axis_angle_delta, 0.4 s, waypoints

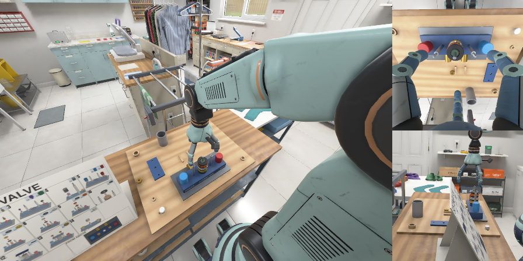R 315 -29 199, 0 0 -100, 51 86 0, 124, tips 0 -70 147, 60 35 147, -61 35 147. Base. Camera 42 165 634, 60 -39 -69, -55 -84 0

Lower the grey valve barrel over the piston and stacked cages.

position: 5.7 1.5 -1.6; rotation: 0.42 -0.88 0.23 0.1; gripper: 9.4; thumb: 0.0 1.1 -0.1; index: -1.7 -1.0 -0.1; middle: 1.5 -0.9 0.0
base: 0.0 0.0 0.0
